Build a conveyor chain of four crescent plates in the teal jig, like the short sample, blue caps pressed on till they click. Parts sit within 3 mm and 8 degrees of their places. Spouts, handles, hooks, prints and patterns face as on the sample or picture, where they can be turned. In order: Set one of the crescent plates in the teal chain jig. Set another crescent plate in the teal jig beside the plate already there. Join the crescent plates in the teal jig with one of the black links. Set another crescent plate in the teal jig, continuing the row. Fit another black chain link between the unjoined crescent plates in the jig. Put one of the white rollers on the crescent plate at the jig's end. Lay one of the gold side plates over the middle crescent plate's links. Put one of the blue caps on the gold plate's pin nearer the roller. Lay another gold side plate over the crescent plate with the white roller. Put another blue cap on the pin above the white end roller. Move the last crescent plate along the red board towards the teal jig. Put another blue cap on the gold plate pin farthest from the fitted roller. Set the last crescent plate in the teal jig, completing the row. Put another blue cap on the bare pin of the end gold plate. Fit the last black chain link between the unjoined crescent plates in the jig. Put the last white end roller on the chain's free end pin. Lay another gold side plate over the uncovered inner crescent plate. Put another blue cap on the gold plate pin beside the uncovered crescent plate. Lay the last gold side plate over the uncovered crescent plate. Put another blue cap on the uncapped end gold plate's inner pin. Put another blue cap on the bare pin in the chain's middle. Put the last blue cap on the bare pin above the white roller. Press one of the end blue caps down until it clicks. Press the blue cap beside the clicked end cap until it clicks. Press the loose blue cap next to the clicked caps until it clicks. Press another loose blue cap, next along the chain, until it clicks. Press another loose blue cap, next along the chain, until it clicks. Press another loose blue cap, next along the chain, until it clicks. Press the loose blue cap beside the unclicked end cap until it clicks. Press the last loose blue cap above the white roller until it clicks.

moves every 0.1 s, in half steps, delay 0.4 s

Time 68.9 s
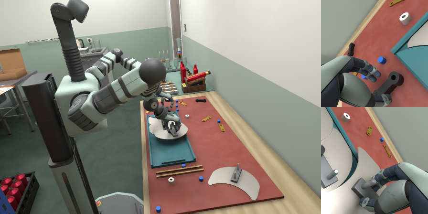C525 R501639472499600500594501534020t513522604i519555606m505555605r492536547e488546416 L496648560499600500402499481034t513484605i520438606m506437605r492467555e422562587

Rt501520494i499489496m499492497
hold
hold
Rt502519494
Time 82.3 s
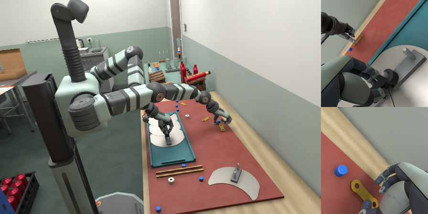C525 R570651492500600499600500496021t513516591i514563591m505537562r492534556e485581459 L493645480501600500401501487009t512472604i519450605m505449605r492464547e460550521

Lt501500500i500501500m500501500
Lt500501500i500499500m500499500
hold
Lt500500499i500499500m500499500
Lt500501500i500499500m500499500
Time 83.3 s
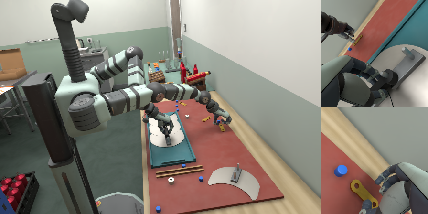C525 R570651492500600499600500496021t513516591i514563591m505537562r492534556e485581459 L493646480501600500401501487014t511474604i520448606m505447605r492464547e460551521

L537458564500502502500r500501503
R496498499 L552482585
L558504595r500500501
L560516596
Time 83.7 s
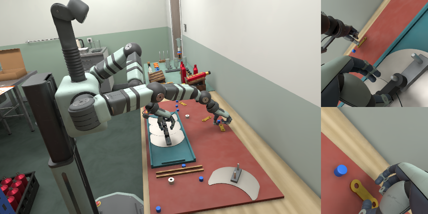C525 R570651492500600499600500496021t513516591i514563591m505537562r492534556e485581459 L494639482502600500401502487038t512485604i520435606m505435605r492466553e458547523

L560518594
L558516595500502500500
L558516595e487536560
L557522591
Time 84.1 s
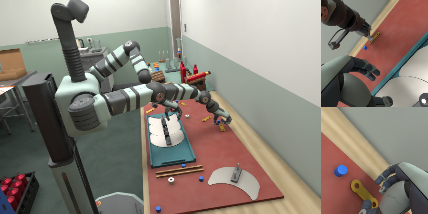C525 R570651492500600499600500496021t513516591i514563591m505537562r492534556e485581459 L505636500500600500401500488042t512488604i520433606m505433605r492466555e455546541

L551530582500500502500
L533534555
L518534527
L504522507
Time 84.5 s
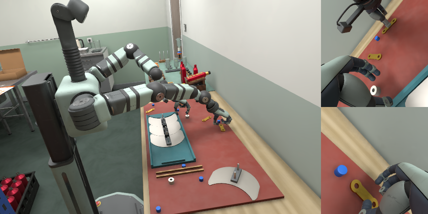C525 R570650492500600499600500496021t513516591i514563591m505537562r492534556e485580459 L518640520500600500401500489042t512488604i520433606m505433605r492466555e452551555

hold
L498498498
hold
L498500498t500498500i500502500m500502500
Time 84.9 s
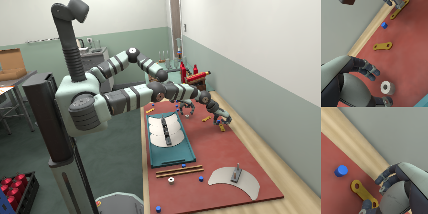C525 R570650492500600499600500496021t513516591i514563591m505537562r492534556e485580459 L525648530498600500401498489042t512488604i520433606m505433605r492466555e452558559

L498510498t500495500i500506500m500505500
L500520498t500491500i500509500m500509500
L500520498t500489500i500511500m500510500
L500512498t500489500i500507500m500508500
L498504498t500497500i500506500m500505500
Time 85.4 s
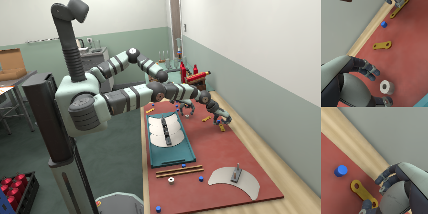C525 R570650492500600499600500496021t513516591i514563591m505537562r492534556e485580459 L525648530499600500401499489041t512488604i520434606m505434605r492466555e452559559

Lt500497500m500504500
Lt501497499i499505499m500502499
Lt502489497i499507498m500504498r500500498
Lt502484495i498509497m500506497
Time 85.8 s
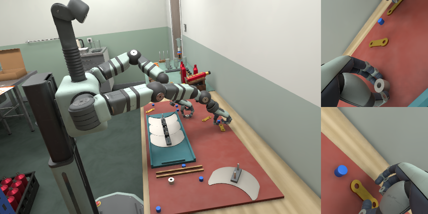C525 R570650492500600499600500496021t513516591i514563591m505537562r492534556e485580459 L525652530499600500401499489022t512478604i520444606m505443605r492466555e454561559

L498496498r500500497
L489478496t502484495i498511497m500507498
L476458493r500500498
L447448488r500500498
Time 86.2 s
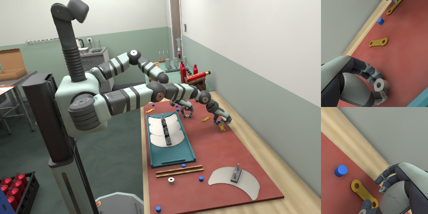C525 R570650492500600499600500496021t513516591i514563591m505537562r492534556e485580459 L525652530499600500401499489016t512476604i520447606m505447605r492466555e454561559

L419450484r500500498e463460528
L402454481t502486496i499509497m500505498r500500498e459462529
L400458479t502488496i499508497m500504498r500500498e460462524
L402462481t501489497m500503499r500499498
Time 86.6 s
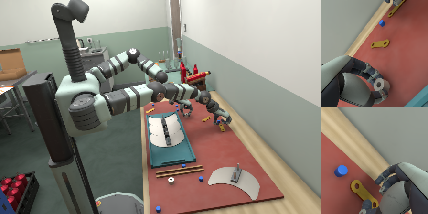C525 R570651492500600499600500496021t513516591i514563591m505537562r492534556e485580459 L523648530499600500401499489014t512475604i520447606m505449605r492466552e452558560

L409466482t501490497i498507498
L427474484t502488497r500499499
L451482489m500504498r500499499
L475492495
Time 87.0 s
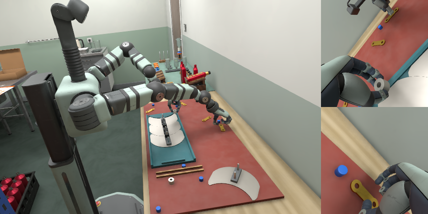C525 R570650492500600499600500496021t513516591i514563591m505537562r492534556e485580459 L504638526499600500401499489014t512475604i521448606m505449605r492466549e443549566

L491496496t501489497i499508497r500499499
hold
hold
Lt501488497
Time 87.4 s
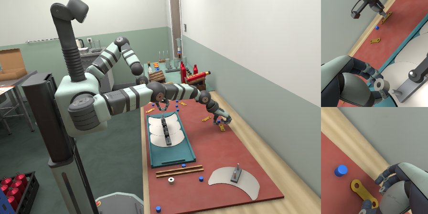C525 R570650492500600499600500496021t513516591i514563591m505537562r492534556e485581459 L490633524500600500401500489015t512475604i520447606m505448605r492465548e437542567

Lt502487496i498509498
Lt502486495
L499500496
Lt502487496i499509497
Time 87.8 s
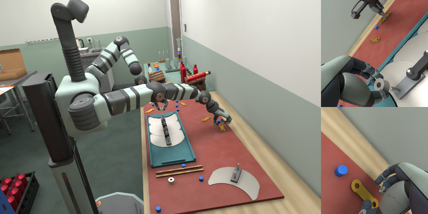C525 R570651492500600499600500496021t513516591i514563591m505537562r492534556e485581459 L488632524499600500401499489015t512475604i520447606m505448605r492464547e437541566

Lt501488497
hold
hold
L498510500497500496500
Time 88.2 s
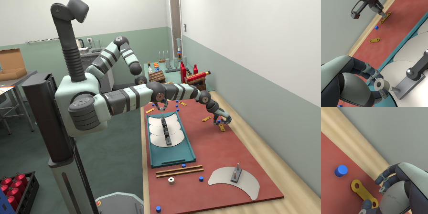C525 R570650492500600499600500496021t513516591i514563591m505537562r492534556e485581459 L488632524499600500401499489014t513474604i520447606m505448605r492464547e437541566

L498522500495500493500t502488496i498508497
L498524500
L498516500497500496500m500504499
L498508498t503486496i499509497
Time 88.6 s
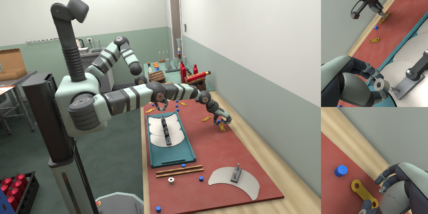C525 R570650492500600499600500496021t513516591i514563591m505537562r492534556e485581459 L488632523499600500401499489015t512475604i521447606m505448605r492464547e437541566

Lt503484495i498510497m499506498
hold
hold
L499504496502502502500
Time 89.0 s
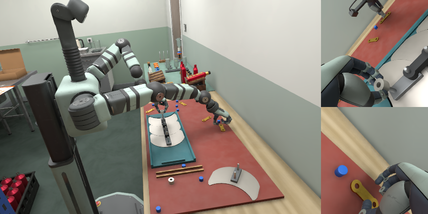C525 R570650492500600499600500496021t513516591i514563591m505537562r492534556e485581459 L488637524502600497401502489015t512475604i520447606m505448605r492464547e438545569

L499512496
L498522498
L498530498
L498530498t502485496m501504498
